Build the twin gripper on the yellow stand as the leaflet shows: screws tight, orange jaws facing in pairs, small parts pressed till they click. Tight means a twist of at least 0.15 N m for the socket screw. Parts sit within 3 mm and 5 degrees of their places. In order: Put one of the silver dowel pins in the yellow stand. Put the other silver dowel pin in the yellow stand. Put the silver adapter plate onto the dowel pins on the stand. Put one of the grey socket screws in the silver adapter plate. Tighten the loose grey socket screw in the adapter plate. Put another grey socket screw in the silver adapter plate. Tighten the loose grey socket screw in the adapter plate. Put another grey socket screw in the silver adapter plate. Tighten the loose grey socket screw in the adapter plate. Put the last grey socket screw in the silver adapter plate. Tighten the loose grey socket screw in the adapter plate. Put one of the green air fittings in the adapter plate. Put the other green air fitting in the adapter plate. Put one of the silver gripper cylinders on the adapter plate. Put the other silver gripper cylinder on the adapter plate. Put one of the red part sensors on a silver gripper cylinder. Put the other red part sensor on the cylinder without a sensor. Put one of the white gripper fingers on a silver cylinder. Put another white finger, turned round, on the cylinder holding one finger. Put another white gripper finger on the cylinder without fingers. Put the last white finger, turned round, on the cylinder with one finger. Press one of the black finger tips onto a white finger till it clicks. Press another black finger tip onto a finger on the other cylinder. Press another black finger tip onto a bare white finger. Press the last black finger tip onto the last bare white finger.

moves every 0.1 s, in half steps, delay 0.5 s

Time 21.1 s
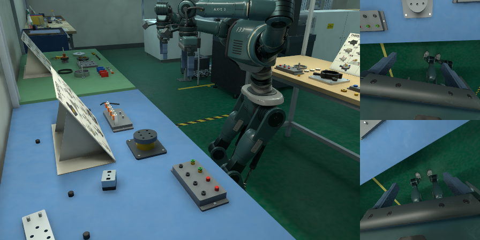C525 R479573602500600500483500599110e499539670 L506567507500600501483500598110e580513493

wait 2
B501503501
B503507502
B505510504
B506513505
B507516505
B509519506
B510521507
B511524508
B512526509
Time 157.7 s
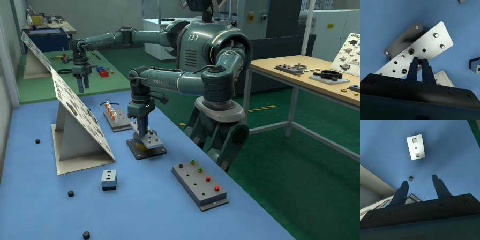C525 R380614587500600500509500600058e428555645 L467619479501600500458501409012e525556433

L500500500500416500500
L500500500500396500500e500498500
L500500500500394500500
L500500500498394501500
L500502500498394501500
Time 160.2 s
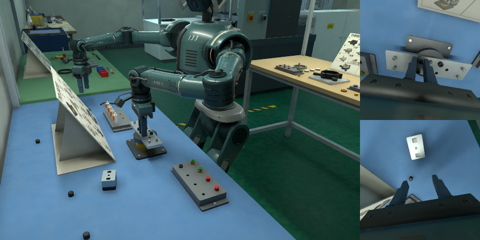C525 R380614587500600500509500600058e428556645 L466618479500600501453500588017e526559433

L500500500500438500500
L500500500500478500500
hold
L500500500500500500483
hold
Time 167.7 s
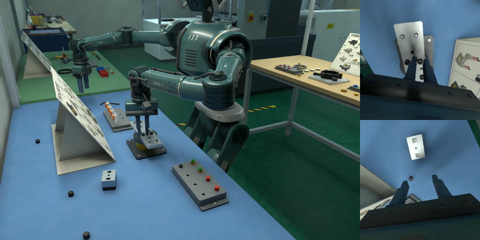C525 R380614587500600500509500600058e428555645 L467618479501600501401501489017e526561433

L500500500500544500500
L500500500500584500500e501492498
L502500499500602500500
L502500499500606500500
L502500499500606500500
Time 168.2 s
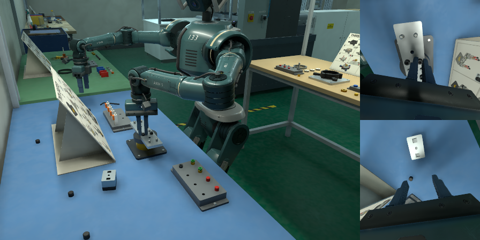C525 R380614587500600500509500600058e428555645 L466618479501600501400501490011e526561433

L502500499500606500500
L502500499500606500500e498492501
L502500499500606500500
L502500499499608498500
L502500499499608498500
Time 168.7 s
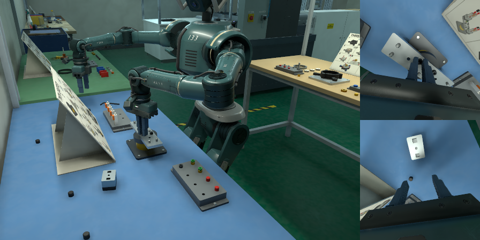C525 R380614587500600500509500600058e428556645 L466618479500600500425500567011e526560433

L502500499500606500500e498490501
L501500498500606500500
L501500498500606500500
L501500498500606500500
L501500498500606500500
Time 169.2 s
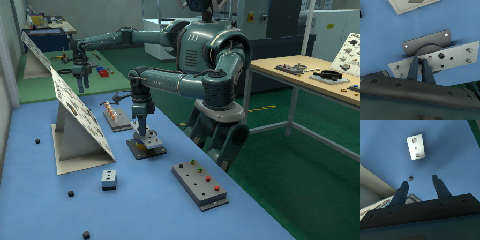C525 R380614587500600500509500600058e428555645 L466618479500600500517499599011e526559433

L501500498500606500500
L501500498500606500500e498492501
L501500498500606500500
L501500498500606500500
L501500498500606500500
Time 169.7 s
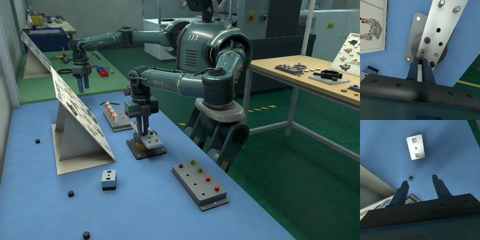C525 R380614587500600500509500600058e428555645 L466618480500600501588499548011e526558433

L501500498500606500500
L499498498500606500500e498494501
L499498498500606500500
L499498498500606500500
L499498498501608502500e500490500
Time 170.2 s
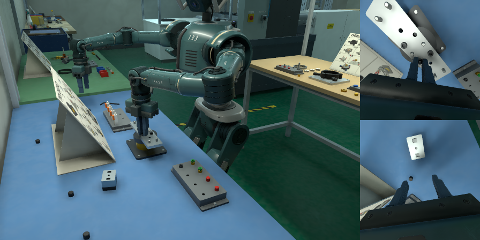C525 R380614587500600500509500600058e428556645 L467618480501600501582500443011e525557433

L499498498501600502500
L499498498500562500500
L499498498500522500500
hold
hold
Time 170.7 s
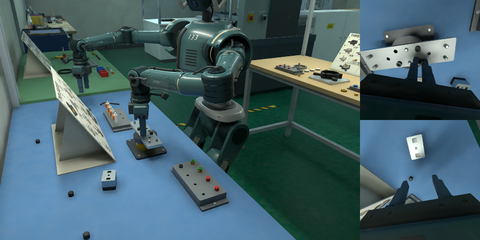C525 R380614587500600500509500600058e428555645 L467618479501600501496501400011e525557433

L500498500500498500514
L500498500500498500506
hold
L500500500
L500500500500492500500
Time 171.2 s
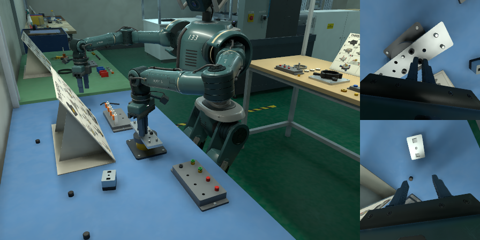C525 R380614587500600500509500600058e428555645 L467619479501600501458501409011e525556433

L500500500500456500500
L500500500500416500500
L500502500498398501500
L500502500498392501500
L500500500500392500500e500498500
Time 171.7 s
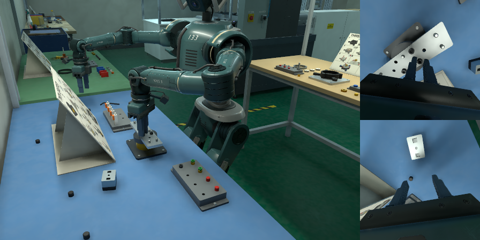C525 R380614587500600500509500600058e428555645 L467618479501600501460501409017e525555433

L500500500500394500500
L500500500500394500500
L500500500500394500500
L500500500500392500500
L500500500499394498500e496498501
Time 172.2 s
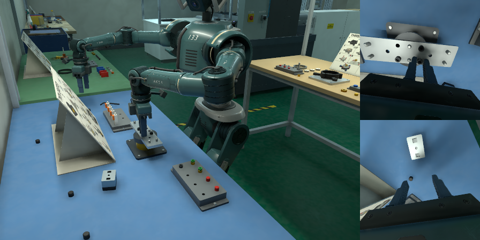C525 R380614587500600500509500600058e428555645 L467618479501600500540500408017e525557433

L500500500499394498500
L500498500498394501500
L500500500498394501500
L500500500500394500500e500500500
L500500500500394500500
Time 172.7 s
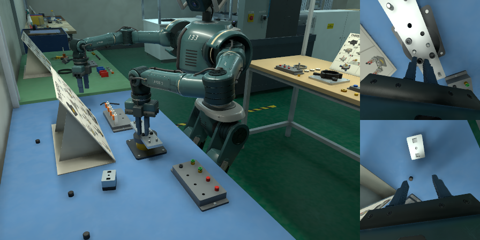C525 R380614587500600500509500600058e428555645 L466618479500600501597500475017e526558433

L500500500500392500500
L500500500500394500500
L500500500500392500500e500500500
L500500500500394500500
L500500500500394500500
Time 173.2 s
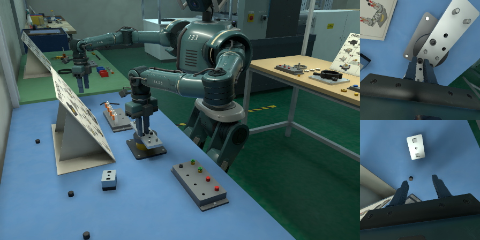C525 R380614587500600500509500600058e428555645 L467618479501600500573499568017e525558433

L502500499500392500500
L500500500500394500500
L500500500500394500500e500498500
L500500500500394500500
L500500500500394500500
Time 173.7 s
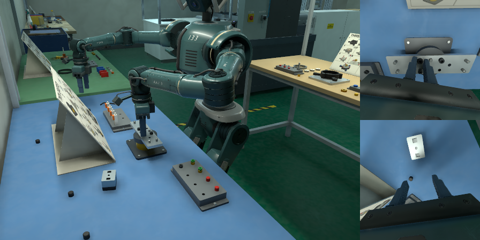C525 R380614587500600500509500600058e428556645 L466618479501600501482499598017e526559433

L500502500500400500500
L500500500500436500500
hold
hold
L500500500500500500483
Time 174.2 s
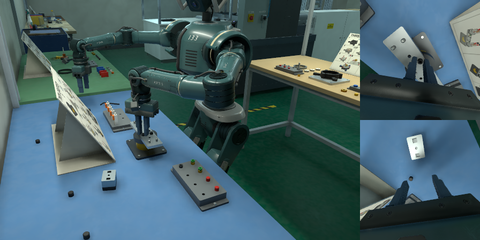C525 R380614587500600500509500600058e428555645 L466618479500600501407500537017e526560433

hold
hold
hold
L500500500499508498500
L500500500499546498500
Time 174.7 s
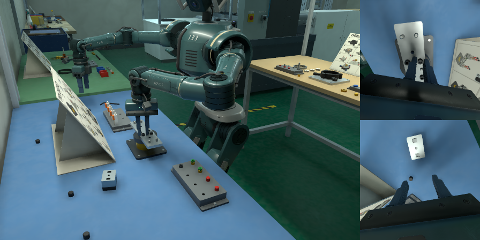C525 R380614587500600500509500600058e428556645 L467618479501600501401501490017e526561433

L500500500500588500500e501490498
L500500500500606500500
L502500499500608500500
L502500499500610500500
L502500499500610500500
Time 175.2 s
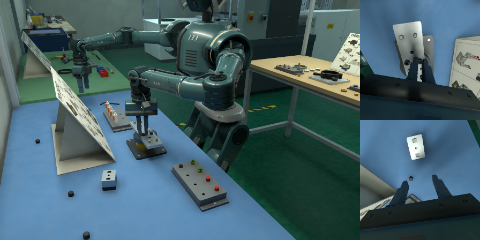C525 R380614587500600500509500600058e428556645 L466618479501600501400501496011e526561433

L502500499500608500500e498490501
L502500499499608498500
L502500499499610498500
L504500499499610498500
L504500499500610500500
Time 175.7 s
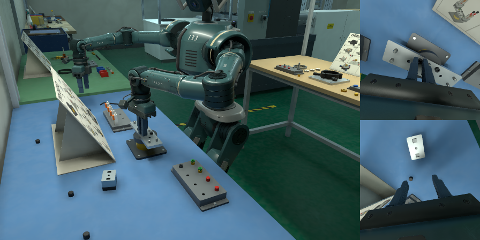C525 R380614587500600500509500600058e428556645 L466618479500600500443500582011e526560433

L504500499500610500500e500492500
L503500497499610498500
L501500498499610498500
L501500498499610498500
L501500498500610500500
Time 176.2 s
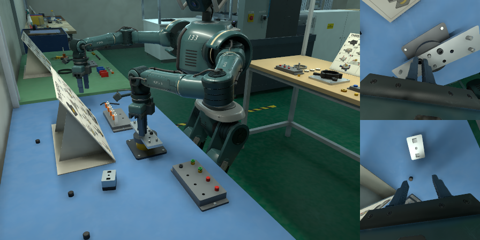C525 R380614587500600500509500600058e428555645 L466618480500600500541499591011e525559433

L501500498500610500500e500494500
L501500498500610500500
L501498498500610500500
L501498498500608500500
L499498498500610500500e501490498
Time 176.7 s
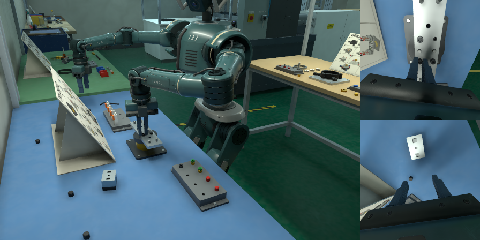C525 R380614587500600500509500600058e428556645 L466618480501600501599499511011e525558433

L499498498500602500500
L501498498500564500500
L501500498500524500500
hold
hold
